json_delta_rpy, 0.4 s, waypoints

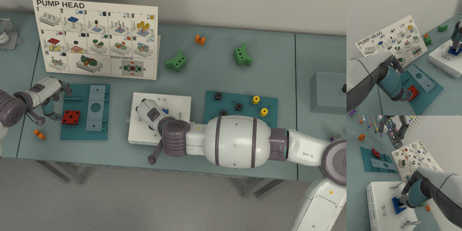R 679 112 124, 27 -6 -96, 68 72 15, 0, tips 21 47 153, 25 69 155, 9 56 78. L 683 413 160, -5 -20 -98, -97 24 0, 43, tips 21 -15 153, 21 -101 154, 8 -55 93. Base. Camera 250 21 1437, 32 2 -95, 8 -100 1

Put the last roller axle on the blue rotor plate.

{"right": {"position": {"x": -4.2, "y": -0.5, "z": -7.0}, "rotation": {"roll": -0.5, "pitch": 0.5, "yaw": 0.0}, "thumb": {"thumb_x": 3.8, "thumb_y": 13.0, "thumb_z": -4.0}, "index": {"index_x": 2.9, "index_y": -13.3, "index_z": -4.7}, "middle": {"middle_x": 0.0, "middle_y": 0.0, "middle_z": -0.1}}, "left": {"position": {"x": 0.0, "y": -0.3, "z": 0.2}, "thumb": {"thumb_x": 0.0, "thumb_y": 0.4, "thumb_z": 0.0}, "index": {"index_x": 0.0, "index_y": 0.3, "index_z": 0.0}, "middle": {"middle_x": 0.0, "middle_y": 0.0, "middle_z": 0.1}}, "base": {"forward": 0.0, "left": 0.1, "turn_left": 0.0}}
